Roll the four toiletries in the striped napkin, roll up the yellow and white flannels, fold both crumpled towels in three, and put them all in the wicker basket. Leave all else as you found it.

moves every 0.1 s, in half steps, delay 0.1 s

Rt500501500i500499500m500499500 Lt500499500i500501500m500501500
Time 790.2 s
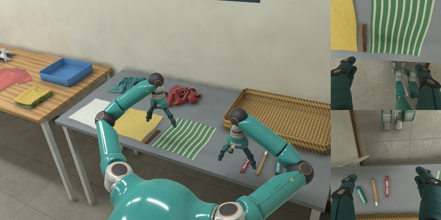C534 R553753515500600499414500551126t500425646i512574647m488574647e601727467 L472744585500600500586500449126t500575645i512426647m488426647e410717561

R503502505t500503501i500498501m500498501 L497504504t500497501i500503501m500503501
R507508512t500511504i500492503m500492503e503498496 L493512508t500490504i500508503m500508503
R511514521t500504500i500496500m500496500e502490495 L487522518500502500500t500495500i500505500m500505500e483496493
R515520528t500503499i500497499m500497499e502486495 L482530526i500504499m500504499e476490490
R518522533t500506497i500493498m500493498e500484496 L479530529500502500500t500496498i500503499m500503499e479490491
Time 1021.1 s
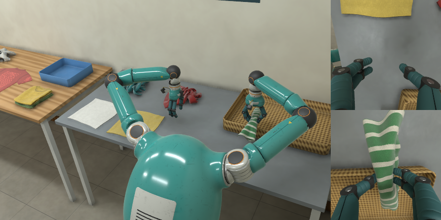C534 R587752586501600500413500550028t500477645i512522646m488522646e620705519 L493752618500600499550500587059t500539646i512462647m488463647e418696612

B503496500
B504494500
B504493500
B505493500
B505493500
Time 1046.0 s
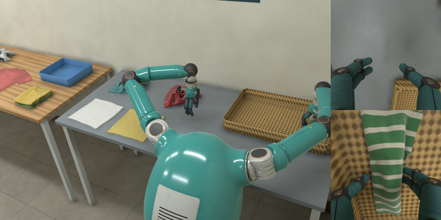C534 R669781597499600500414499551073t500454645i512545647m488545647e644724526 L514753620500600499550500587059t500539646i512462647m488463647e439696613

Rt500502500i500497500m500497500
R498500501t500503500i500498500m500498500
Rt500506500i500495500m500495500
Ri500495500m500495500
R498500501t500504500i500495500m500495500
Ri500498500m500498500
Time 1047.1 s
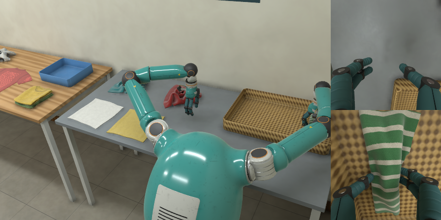C534 R668781597499600501414499551052t500465645i512535647m488535647e643724526 L514752620500600499550500587059t500539646i512462647m488463647e439696613

R498500501t500502500i500498500m500498500
R498500501t500506499i500495499m500496499
Rt500506499i500495499m500496499
Rt500506499m500496499
Rt500504500i500496500m500496500
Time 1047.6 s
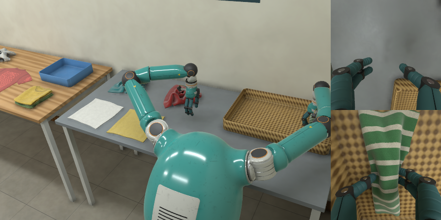C534 R668781597500600500414500551040t500472645i512529646m488529646e643724526 L514752620500600499550500587059t500539646i512462647m488463647e439696613

Rt500504500i500496500m500496500
R498500501m500496500
Rt500504500i500496500m500496500
Rm500496500
Rt500504499i500496500
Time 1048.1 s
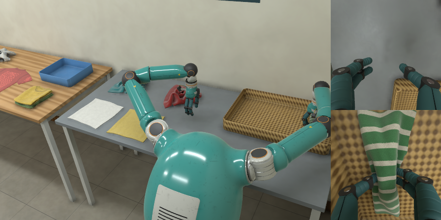C534 R668781597500600500414500551032t500476645i512525646m488525646e643724526 L514752620500600499550500587059t500539646i512462647m488463647e439696613

Rt500504499m500496500
Rt500505499i500496499
Rm500496499
Ri500496499
R498502501
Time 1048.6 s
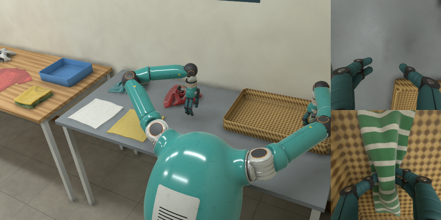C534 R668781597500600500414500551029t500477645i512524646m488523646e643724526 L514752620500600499550500587059t500539646i512462647m488463647e439696613

hold
Rt500505499
hold
hold
hold
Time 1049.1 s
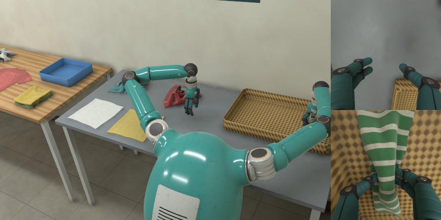C534 R667781597500600500414500551029t500477645i512523646m488523646e643724526 L514752620500600499550500587059t500539646i512462647m488463647e439696613

Rm500496499
hold
hold
hold
hold
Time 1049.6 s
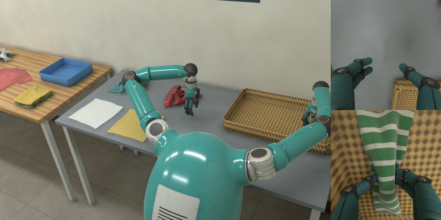C534 R667781597500600500414500551029t500477645i512523646m488523646e643724526 L514752620500600499550500587059t500539646i512462647m488463647e439696613

hold
hold
R500498500
R500496500
R500494500
